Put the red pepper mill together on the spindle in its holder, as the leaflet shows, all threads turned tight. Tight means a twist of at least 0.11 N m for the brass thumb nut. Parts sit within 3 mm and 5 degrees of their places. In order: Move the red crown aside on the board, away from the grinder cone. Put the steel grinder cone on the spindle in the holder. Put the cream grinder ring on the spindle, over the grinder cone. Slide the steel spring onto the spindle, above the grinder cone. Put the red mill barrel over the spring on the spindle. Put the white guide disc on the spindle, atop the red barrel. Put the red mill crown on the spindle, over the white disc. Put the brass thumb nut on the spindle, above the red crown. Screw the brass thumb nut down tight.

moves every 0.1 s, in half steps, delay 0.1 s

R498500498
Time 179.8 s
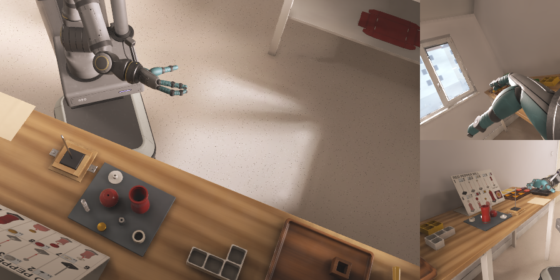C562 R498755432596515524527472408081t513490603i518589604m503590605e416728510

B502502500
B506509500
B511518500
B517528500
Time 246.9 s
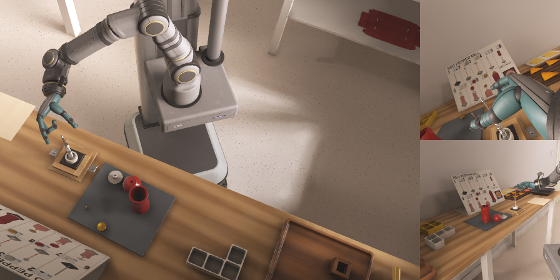C562 R419771392562534429425499434056t512493604i512587605m505537562e479731466

R586478417518472520500
R594514419518472520500
R595542425518472520500
R593564433518474518500
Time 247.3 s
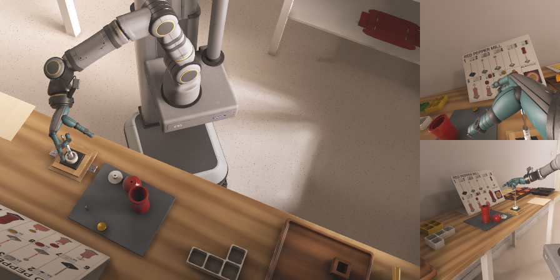C562 R433770381567547443436499423061t512490603i512589604m505537562e483730465

R589576440515478516500
R585582449510486510500
R577578458505492505500
R560560468
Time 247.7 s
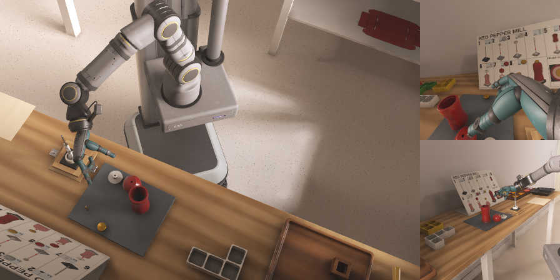C562 R448783371569557455446500416061t512490603i512589604m505537562e484730462

R542540477
R523520487
hold
hold
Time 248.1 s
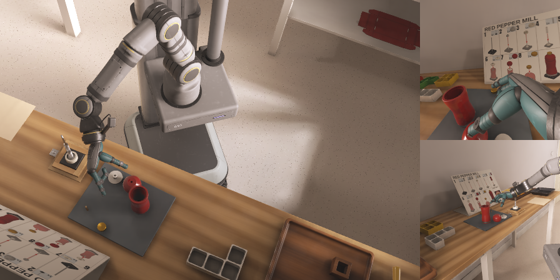C562 R455790367569557456446500416061t512490603i512589604m505537562e485730460

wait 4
R498498500
hold
hold
R500500500
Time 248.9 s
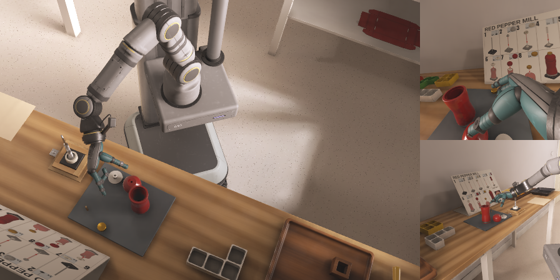C562 R455790368569557456446500416061t512490603i512589604m505537562e485730460

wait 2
Ri501500500
Ri502500500m500500506
Ri504500500m499506522
Ri506501500m499527538
Ri505501500m499547535
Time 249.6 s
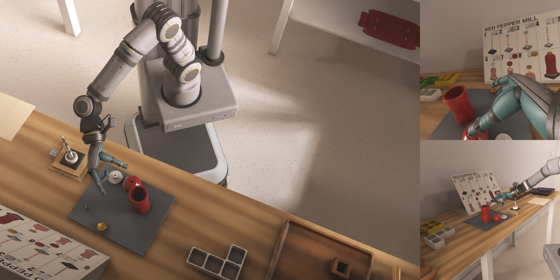C562 R455790368569557456446500416061t512490603i515589604m505538578e485730460

Rm500541520
Rm503529504
Ri501500500
hold
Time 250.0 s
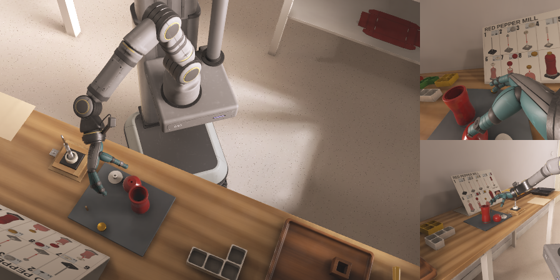C562 R455790368569557456446500416081t512490603i519590604m505586606e485730460

hold
Rm500501500
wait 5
R514506491t500508501i500493501m500496500
R529512480t500510501i500491501m500490500
R551522466i500492501m500488500
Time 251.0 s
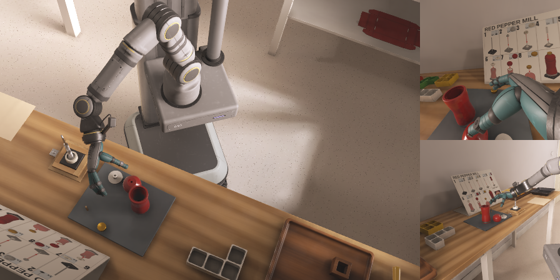C562 R456790367569557456446500416080t512494604i520585605m506587605e485730460

R563528459t500506500i500494500m500494500
R567530458t500503500i500498500m500499500
R562528461t500508500i500496500m500498500
R548522470t500501500i500498500
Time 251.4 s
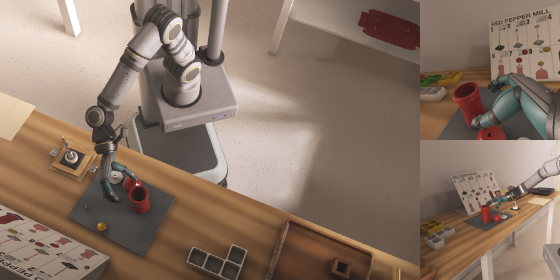C562 R465794361569557456446500416065t512501604i520578605m505579605e486730459

R533514479i500499500
R517508489
hold
hold
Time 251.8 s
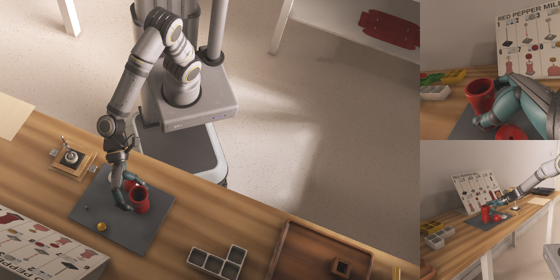C562 R472797357569557456446500416061t512503604i520577605m505577605e486730457

Rt500504500i500496500m500497500
Rt500506500i500494500m500495500
Rt500506500m500495500
Rt500505500i500494500m500495500
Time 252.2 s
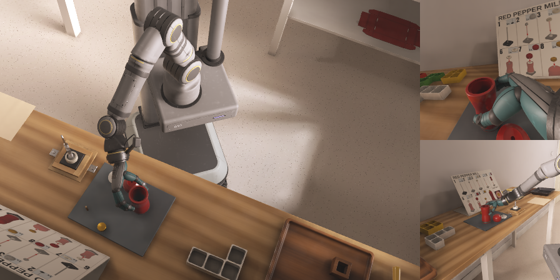C562 R472797357569557456446500416054t512506604i520572605m505573605e486730457

Rt500505500i500495500m500495500
Rt500505500i500495500m500495500
Rt500500501i500501500m500495500
Ri500499500m500500501
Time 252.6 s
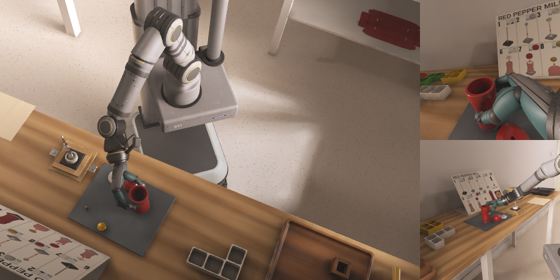C562 R472797357569557456446500416045t512510604i520568605m505568605e486730457

Rt501507500i500497500m500498500
Rt501515498i499493500m500495499
Rt501518497i499492499m500493498
Ri499492499m500493498
Rt501517497i499489499m500491498
hold
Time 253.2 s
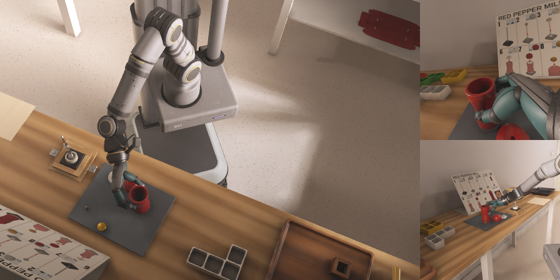C562 R472797357569557456446500416043t513512605i520567605m505567605e486730457

hold
R498486498
R495472497
R477456493500500502500
R457446488
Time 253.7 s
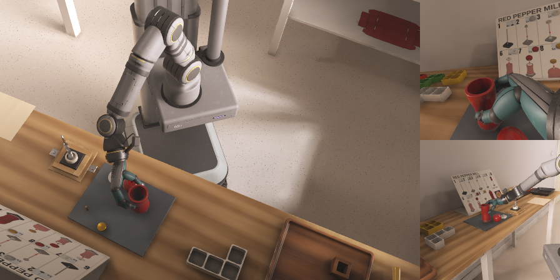C562 R471795357569557456446500416043t512511605i520567606m506567605e486730457

R431434487
R414424489500502500500
R404418497500504500500
R402416509500508500500
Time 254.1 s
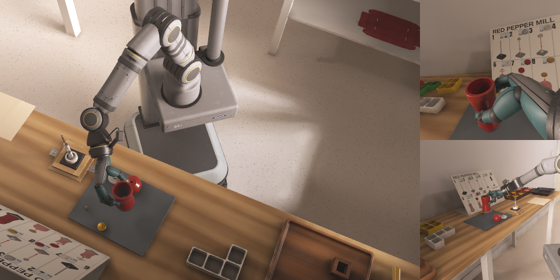C562 R460783355569558456446500416043t512511605i520567606m506566605e485731457

R405416522500512500500
R408418535500514500500
R411422550500514500500
R414428563500514500500
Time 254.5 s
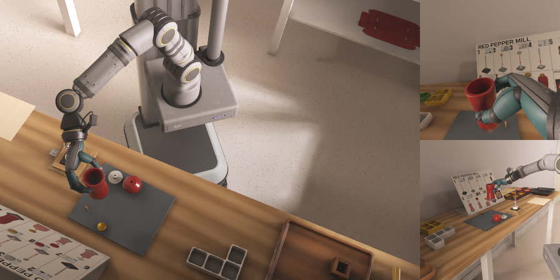C562 R441767360565558451440500420043t512511605i520567606m506566605e482731458

R421434577500514500500
R427442586500514500500
R436454594500512500500
R442466594
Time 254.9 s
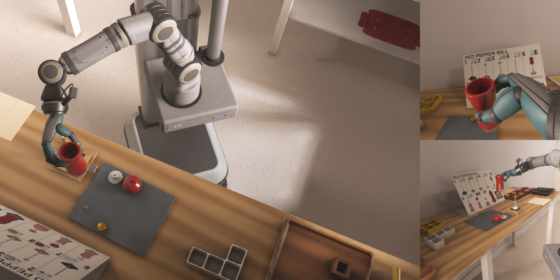C562 R429758372561558446434500425043t512511605i520567606m506566605e482731460

R456480578
R469490557
R485498529
R493500511500500500500
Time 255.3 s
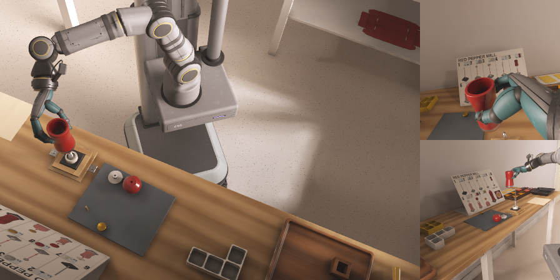C562 R421754385560558445432500426043t512511605i520567606m506566605e481730464

R500500502
hold
hold
R494500509
R487500522
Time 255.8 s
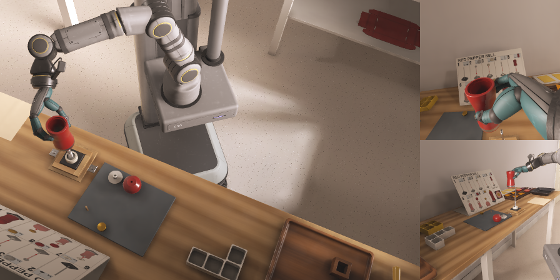C562 R421754386560558445432500426043t512511605i520567606m506566605e481730464

R480502534498500498500
R479506540
R485520529
R493538515
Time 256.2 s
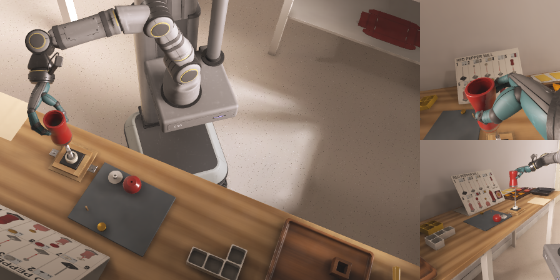C562 R418755391560557444432500426043t512511605i520567606m506566605e480731464

R499564504
R500586500e489502504
R500600498
R500604498
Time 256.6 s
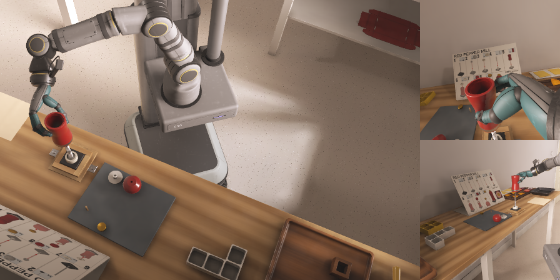C562 R417764393561556444432500426043t512511605i520567606m506566605e479731465

R500604498
R500600500
R500584500
R500566500
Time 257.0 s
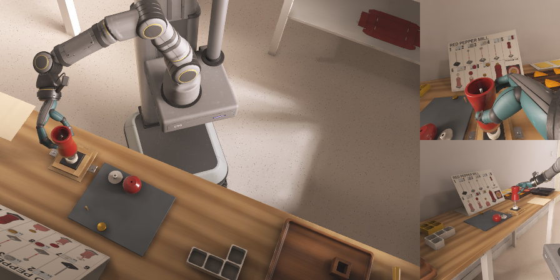C562 R417782393561556444432500426043t512511605i520567606m506566605e475732464

R500546498
R502534498
R500520498
hold
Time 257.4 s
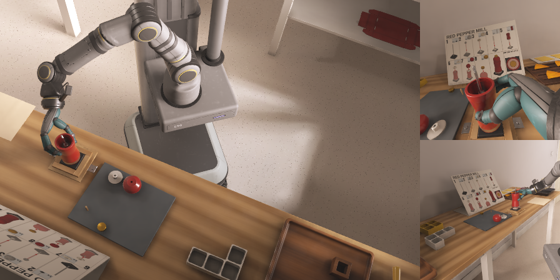C562 R417792393561557444432500426043t512511605i520567606m506566605e472734463

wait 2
R502500498
R502502498t502514498i500493499m499494499
R502504498t501505500i500498500m500498500
R500504498t500499500i500501500m500501500
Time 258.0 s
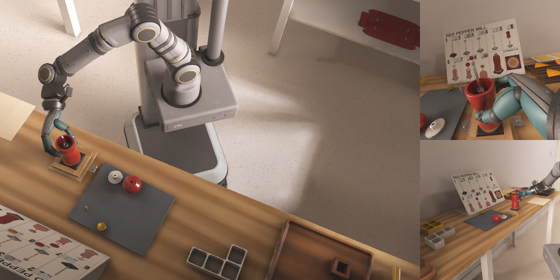C562 R417794393561557444432500426043t512511605i520567606m505567605e471734462

Rt500499500i500501500
Rt500498500i500502500m500502500
Rt500498500i500502500m500502500
Rt500495500i500505500m500506500
Rt500493500i500507500m500508500
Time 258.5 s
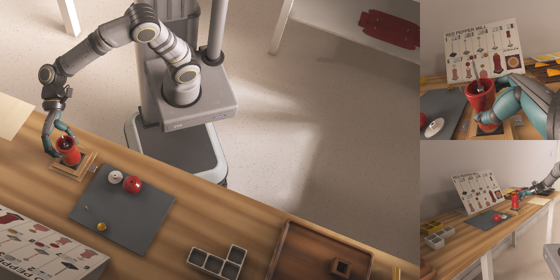C562 R417794393561557444432500426049t512508605i520570606m505569605e471734462

Rt500495500
hold
R500492502
R495480505t500498500i500502500m500501500
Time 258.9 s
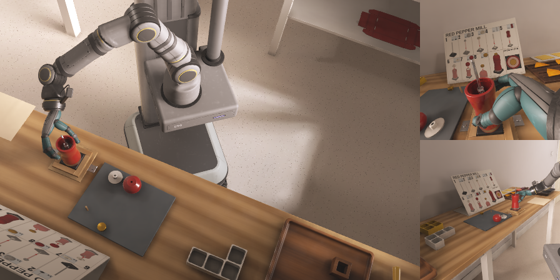C562 R417794393561557444432500426061t512502605i520576606m505577605e471734462

R490462510500498500500t500493500i500507500m500507500
R487444513500496502500t501488499i500509500m500512500
R491422512502492502500i500510499m500511500
R503402507503488505500
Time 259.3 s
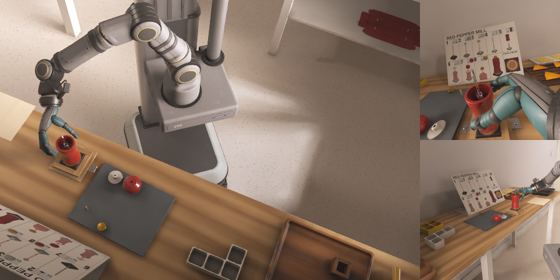C562 R416789395561557445433500426075t512495605i520583606m505583606e472734463

R520392494503484505500t500498499i500503499
R538392484503484505500
R555412473503484505500
R569442464503486505500
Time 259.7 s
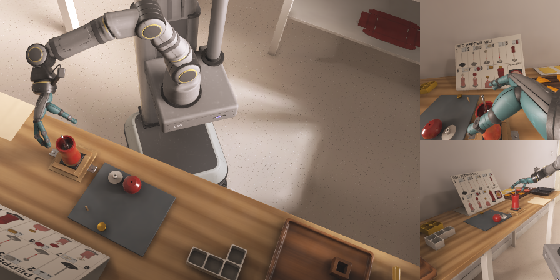C562 R418772395564559451439499421081t513490603i520588605m505589606e476732464

R579488458503484505500
R584534453503484505500
R579570456503482505500
R575594459505482505500
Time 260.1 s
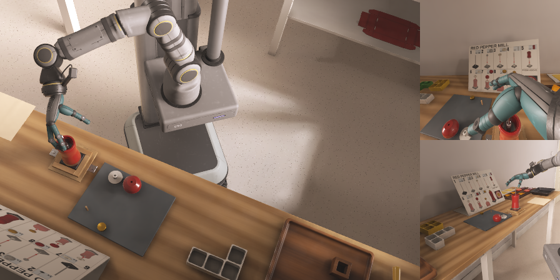C562 R431767389566562458447499415081t513490603i520589604m505589606e482730465

R563608465505482505500
R554614469505482507500
R542602477503484505500
R530580484503488505500
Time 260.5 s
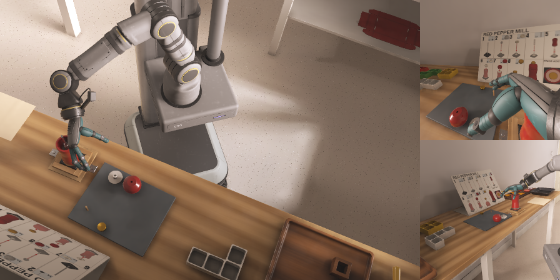C562 R442784383568565466456500410081t513490603i520589604m505589606e482730462

R521552490
hold
hold
R500502498
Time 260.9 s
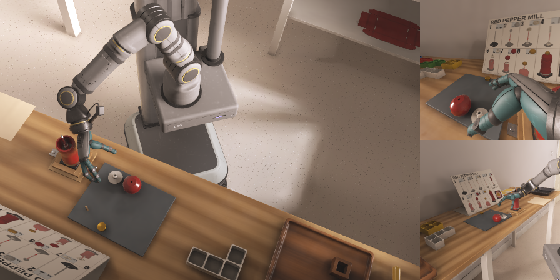C562 R447796381568567471461500408081t513490603i520589604m505589606e480731460

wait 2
Ri499500500
Ri498500500m499489500
Ri496500500m498465491
Ri494500499m499453471
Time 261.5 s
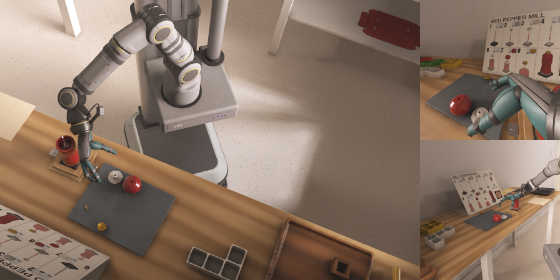C562 R447796381568567471461500408081t513490603i519589604m505582606e480731460

Rm501462460
Rm501482468
hold
Ri499503499
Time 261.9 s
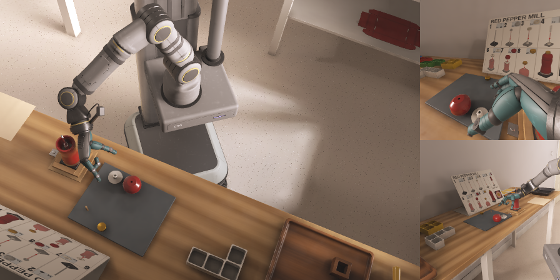C562 R447796381568567471461500408059t513490603i514586605m505537566e480731460

Rm500500498
hold
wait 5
R502502498t500505501i500498500
R507506497t500512502i500493502
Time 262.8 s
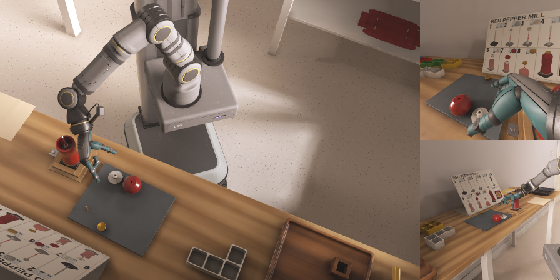C562 R447796381568567471461500408060t513490603i513589604m505537563e480731460

R509508496t500517501i500488501
R510510494t500514501i500485501
R510510494500498500500t500511500i500489500
R509510496t500512500i500489500
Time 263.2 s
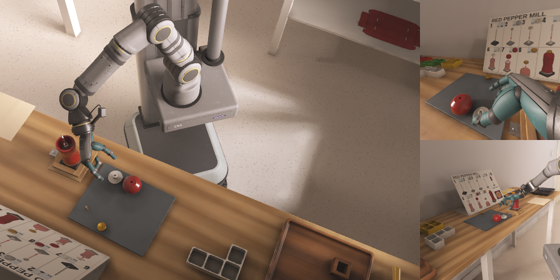C562 R448797380568567471461500408039t513505605i513576606m505537563e480731460

R509510496t500514500i500489500
R509510496i500489500
R509510496t500501500i500498500
R507510495t500505499i500493499m500500499
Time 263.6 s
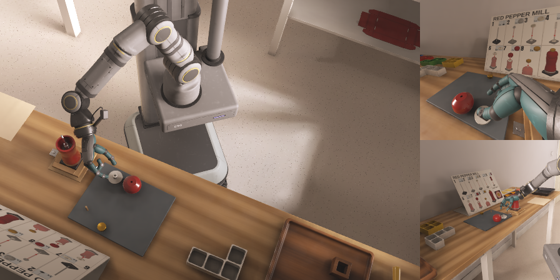C562 R449799380569567471462500408018t513519605i513563606m505537562e480731459

R505512497t500502500i500495500m501500500
R505512497t500503499i500495499
R505514497t500501500i500499500m500500501
R505512497
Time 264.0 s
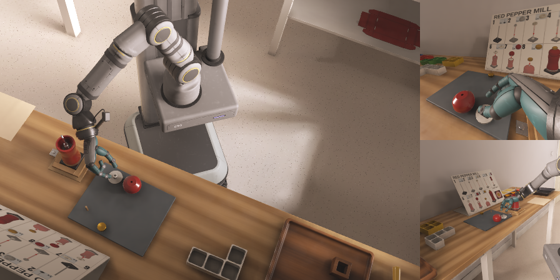C562 R450801379569567471462500408012t513522604i513557605m506536562e479732459

R505514497
R505512497
R502512498i500499500
R500512498
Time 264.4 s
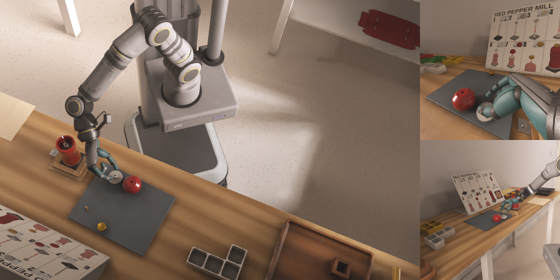C562 R451803379569567471462500408012t513523604i513557605m505536563e479732458

R500514500
R500514498
R500516500
R500518498t500503500i500498500
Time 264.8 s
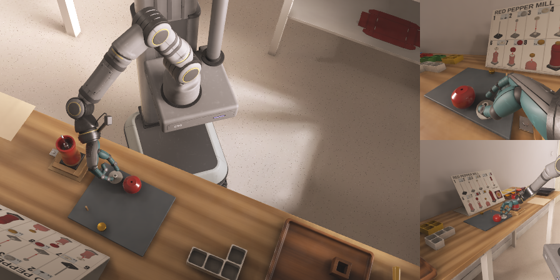C562 R451805379569567471462500408011t513522604i513557605m505536563e478733458

R500514500t500505500i500495500
R500510498
Rt499504500i500495500
Rt499504500i500495500
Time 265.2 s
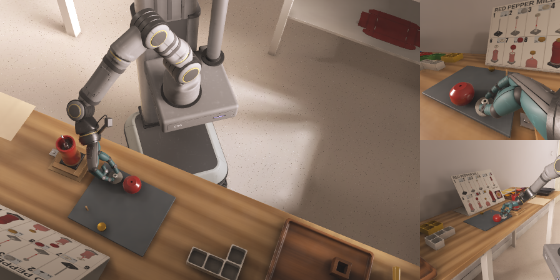C562 R451808379569567471462500408006t513526605i513553605m505536563e477733457

Rt499505500
Rt500503499i500497499m500500499
Rt501507497i501493497m500500498
R500498500t501510496i502489496m500500497
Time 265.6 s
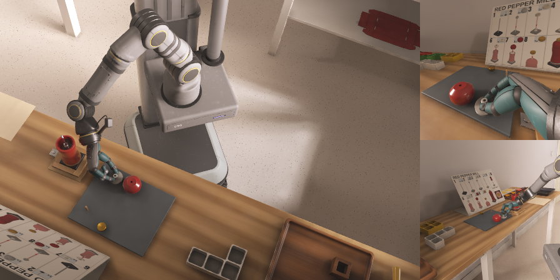C562 R451808379569567471462500408003t513528605i513551606m505537562e477733457

R500486500i502490496
R500466500500502500500t501511497i502490497m500500497
R497438497500506500500
R491412494500512500500t501507498i501494498m500500497
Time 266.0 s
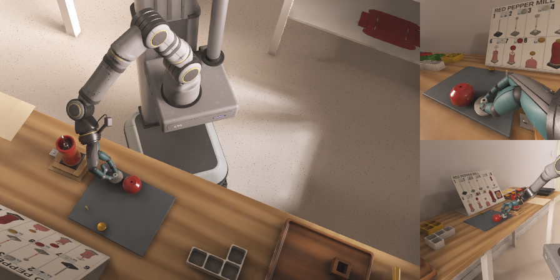C562 R451805379569567471461500408001t513529604i514549605m505537559e479732458

R476396488500518500500t501504499i500496499
R457390482500522500500m500500497
R433400481500524500500
R415412485500524500500m500500499
